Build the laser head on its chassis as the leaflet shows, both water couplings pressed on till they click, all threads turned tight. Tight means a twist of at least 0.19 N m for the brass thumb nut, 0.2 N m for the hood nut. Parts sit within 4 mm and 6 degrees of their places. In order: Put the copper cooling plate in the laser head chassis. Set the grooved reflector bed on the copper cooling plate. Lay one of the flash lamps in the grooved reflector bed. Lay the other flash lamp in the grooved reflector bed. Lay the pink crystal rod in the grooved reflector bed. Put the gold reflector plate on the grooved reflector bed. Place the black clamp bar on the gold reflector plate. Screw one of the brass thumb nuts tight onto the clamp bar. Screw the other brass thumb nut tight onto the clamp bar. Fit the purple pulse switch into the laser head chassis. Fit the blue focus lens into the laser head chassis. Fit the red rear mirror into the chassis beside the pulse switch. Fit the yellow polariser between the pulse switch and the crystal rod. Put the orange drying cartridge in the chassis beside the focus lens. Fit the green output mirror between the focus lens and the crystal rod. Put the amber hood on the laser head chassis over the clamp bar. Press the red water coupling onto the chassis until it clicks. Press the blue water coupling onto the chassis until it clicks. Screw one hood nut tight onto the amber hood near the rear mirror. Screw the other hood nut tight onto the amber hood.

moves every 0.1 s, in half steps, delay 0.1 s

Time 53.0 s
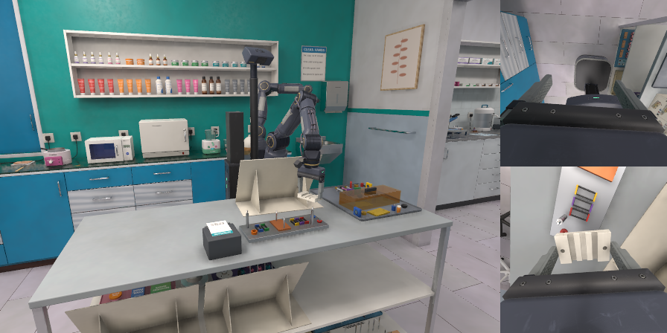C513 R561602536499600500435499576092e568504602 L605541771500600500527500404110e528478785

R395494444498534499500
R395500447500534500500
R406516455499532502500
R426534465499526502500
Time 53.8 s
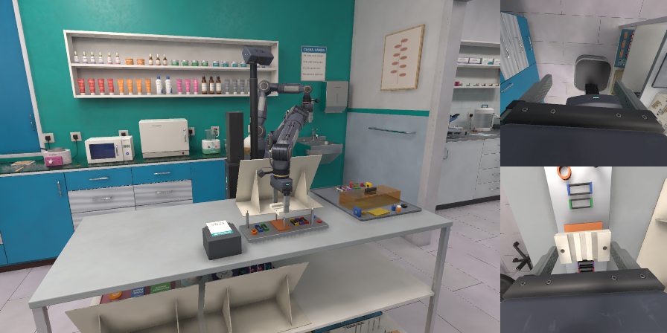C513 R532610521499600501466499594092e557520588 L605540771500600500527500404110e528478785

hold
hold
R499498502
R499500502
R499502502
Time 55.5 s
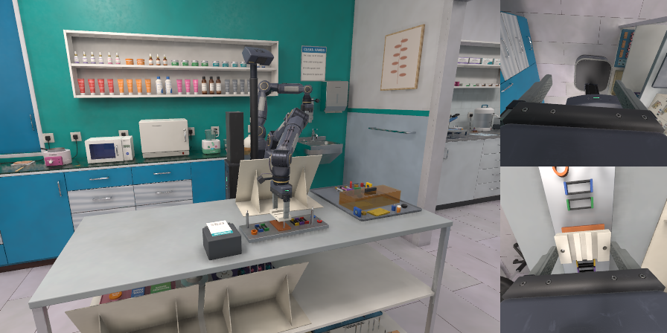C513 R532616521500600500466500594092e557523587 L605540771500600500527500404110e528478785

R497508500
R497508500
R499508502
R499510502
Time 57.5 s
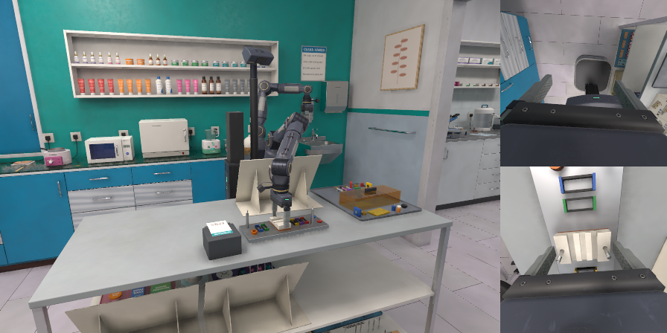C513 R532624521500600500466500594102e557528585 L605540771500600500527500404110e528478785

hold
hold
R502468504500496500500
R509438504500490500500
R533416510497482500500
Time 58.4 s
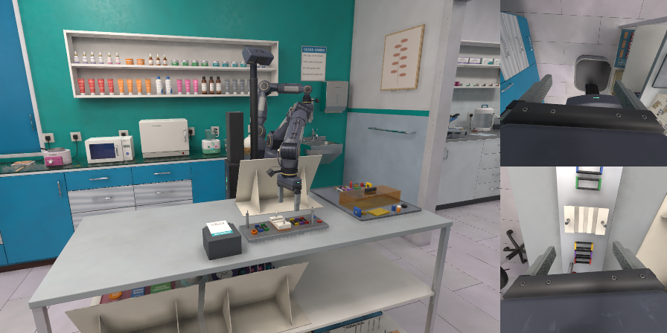C513 R545606525499600498448501585095e565511595 L605540771500600500527500404110e528478785

R605494546497472500460
R601500553497472500460
R600504557497472500464
R598504563497474500500
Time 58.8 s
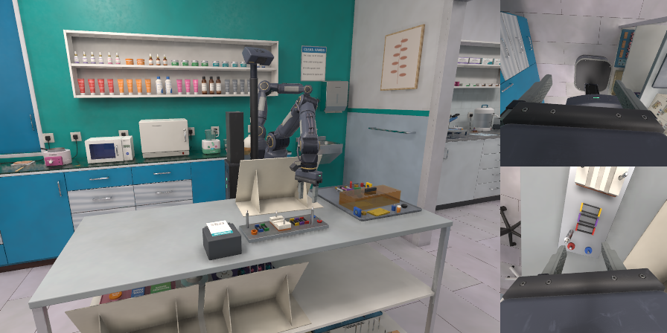C513 R564605533499600496434502575056e571505602 L605540771500600500527500404110e528478785

R594504565498474503500
R590504570499474502500
R587504577497472500500
R579504581497472500500
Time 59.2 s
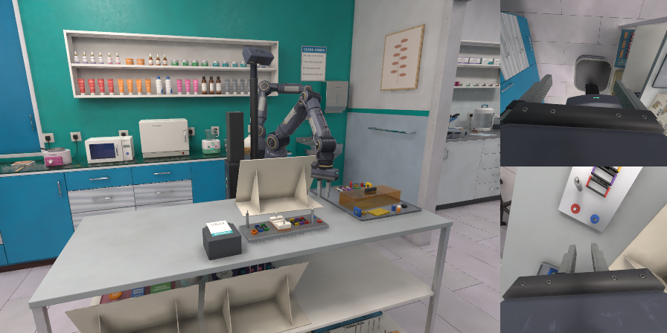C513 R587607549498600494419502559026e577498614 L605541771500600500527500404110e528478785

R575504586497474500500
R571504588497474500500
R569504594497472500500
R561504598499472502500
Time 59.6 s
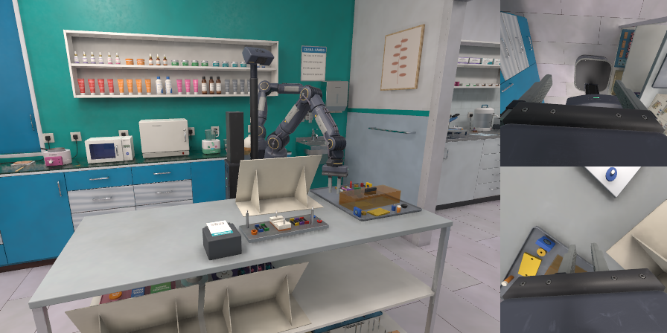C513 R603608566499600491409503542026e580493623 L605541771500600500527500404110e528478785

R558504603499472502500
R552504604497472500500
R548504606497472500500
R541504608499474502500
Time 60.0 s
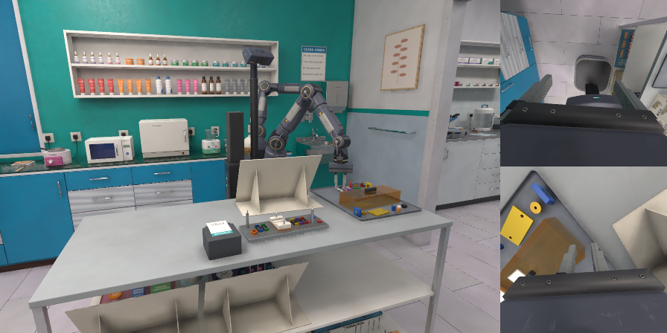C513 R615609587500599489403503523026e582490632 L605541771500600500527500404110e528478785

R536504612499474502500
R530504610497474500500
R526504612497472500500
R524504615499472502500
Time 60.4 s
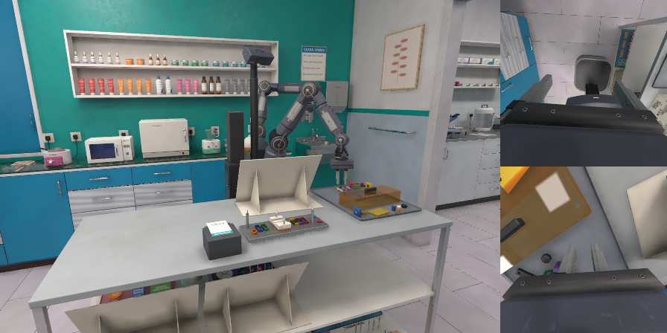C513 R623610610502599487400502504026e584487642 L605541771500600500527500404110e528478785

R521504613499474502500
R517506615497474500500
R514510615497472500500e514500555
R508522603499474502500
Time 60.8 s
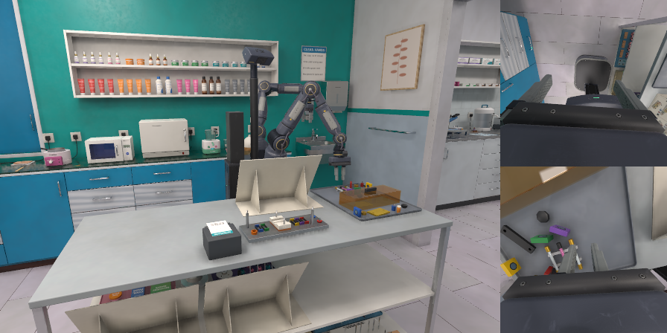C513 R627611630503599486401501487026e586486651 L605541771500600500527500404110e528478785

R505536584499476502500
R501544553499482502500
R500542523500490500500
R498528506
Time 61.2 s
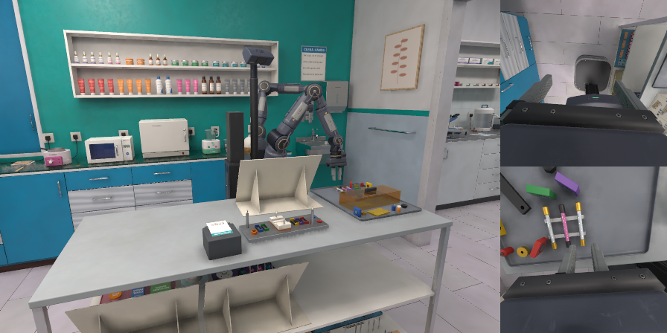C513 R628619648504599485405499470026e594491662 L605541771500600500527500404110e528478785

hold
hold
R498498499
hold
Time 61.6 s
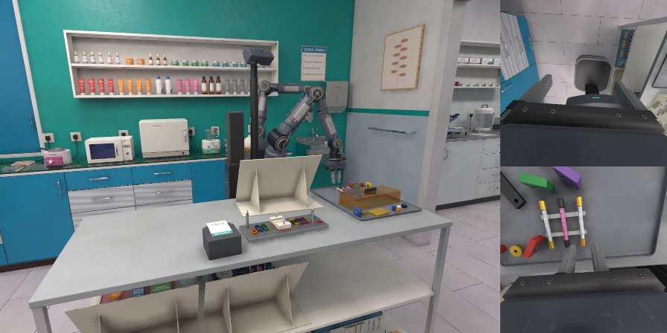C513 R628622649504599485405500469026e595492662 L605541771500600500527500404110e527478785

hold
R500510500498498499496
R501522498
R501530498
R498530499
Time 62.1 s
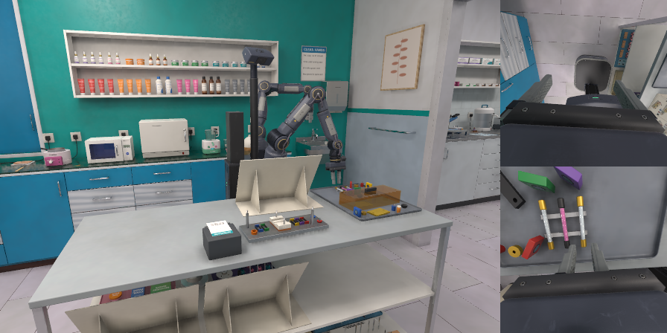C513 R629624649505599485405500468026e597493663 L605541771500600500527500404110e527478785

R497528500
R497520500
R498510499
hold
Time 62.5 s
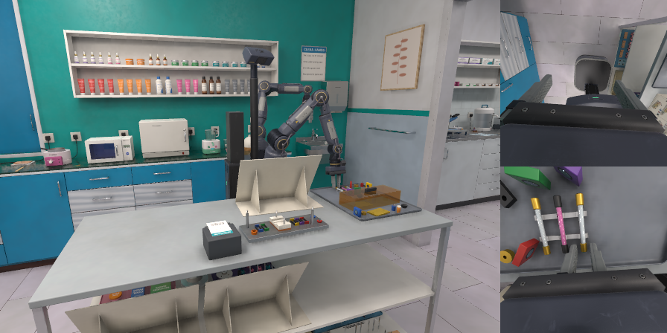C513 R629630648505599485405500468022e602498664 L605541771500600500527500404110e527478785

hold
R499500502500500500486
hold
hold
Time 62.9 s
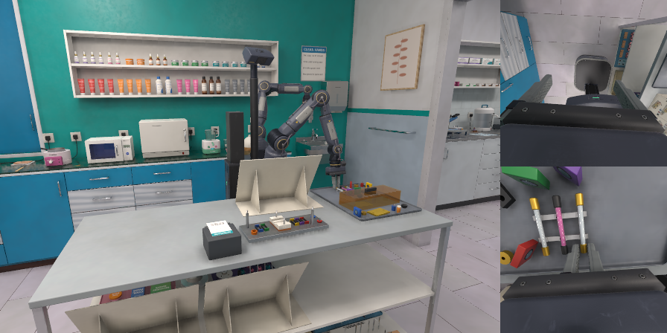C513 R629630648505599485405500468011e602498664 L605541771500600500527500404110e527478785

hold
R497498500500500500496
R497498500501500498504
hold
R498500499500500500500
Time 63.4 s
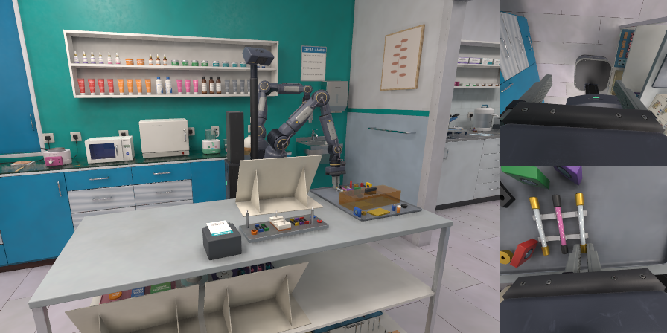C513 R629630649505599485405500468011e602498665 L605541771500600500527500404110e528478785

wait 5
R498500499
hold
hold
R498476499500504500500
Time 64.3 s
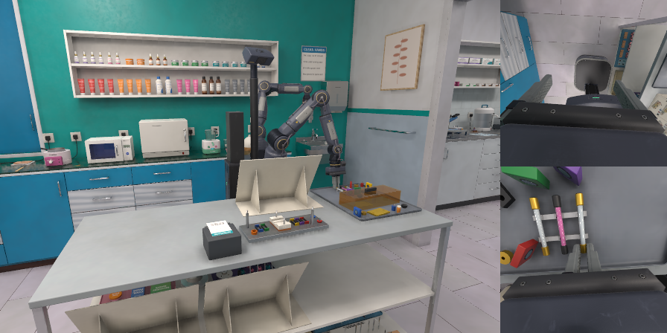C513 R629630648505599485405500468011e602498664 L605541771500600500527500404110e527478785

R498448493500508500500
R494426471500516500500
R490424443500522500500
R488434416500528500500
